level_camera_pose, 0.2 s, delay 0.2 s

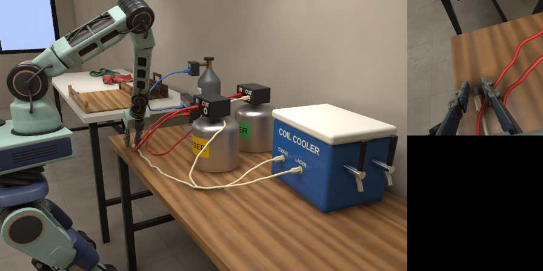R -317 514 1470, -27 83 49, 87 -1 49, 30. Base. Camera 542, 0 32 95, 100 1 0
R421629618473583549587499549030 B500500500

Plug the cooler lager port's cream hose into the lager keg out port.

R424629612471580553587500549030
